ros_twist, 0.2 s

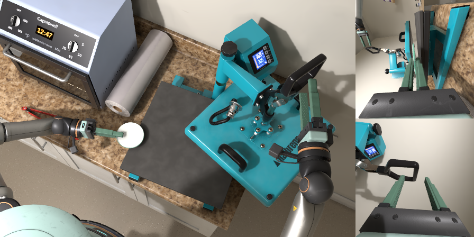R 613 -358 665, 92 38 -2, 2 1 100, 55. L 466 129 157, 29 -96 -1, 2 1 -100, 5. Camera 97 -259 1457, 37 16 -92, 44 -90 2

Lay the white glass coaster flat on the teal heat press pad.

right_twist: {linear: {x: 0.000, y: 0.000, z: 0.000}, angular: {x: 0.00, y: 0.00, z: 0.00}}
right_gripper: {position: 0.055}
left_twist: {linear: {x: 0.051, y: -0.090, z: -0.006}, angular: {x: 0.01, y: -0.02, z: -0.53}}
left_gripper: {position: 0.000}
